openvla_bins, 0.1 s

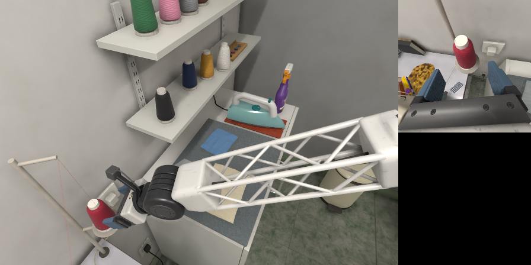R -216 200 585, -78 35 52, 16 -69 71, 81. Camera 825, -4 -72 -69

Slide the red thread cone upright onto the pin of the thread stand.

133 127 127 128 128 128 220
